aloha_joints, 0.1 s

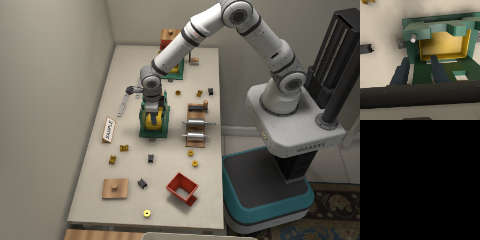R joints 6 34 104 -1 43 13, 586 -72 98, 0 0 -100, -31 -95 0, 38. Torso joints 482. Base. Camera 714 796 1142, -17 -61 -77, -96 27 -1
[0.113, 0.587, 1.808, -0.019, 0.750, 0.220, 0.34, 0.482, 0.000, 0.000, 0.000]

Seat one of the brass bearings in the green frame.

[0.098, 0.548, 1.711, -0.012, 0.896, 0.203, 0.34, 0.482, 0.000, 0.000, 0.001]
